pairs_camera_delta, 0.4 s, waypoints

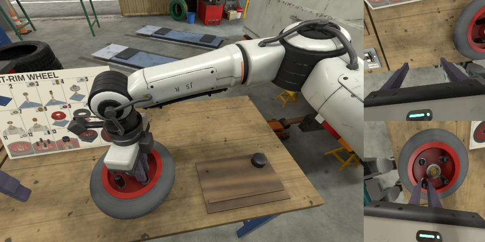R -106 140 439, 1 69 72, 11 -72 69, 18. L -398 165 341, 0 69 72, 98 -13 12, 104. Base. Camera 1363, 0 -69 -72

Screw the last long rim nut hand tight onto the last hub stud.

R: position x=+0 y=+6 z=+7 rotation rx=+0.0 ry=+4.8 rz=+5.1 grip=-10 | L: position x=+0 y=+0 z=+0 | base forward=+0 left=+0 turn_left=+0.0
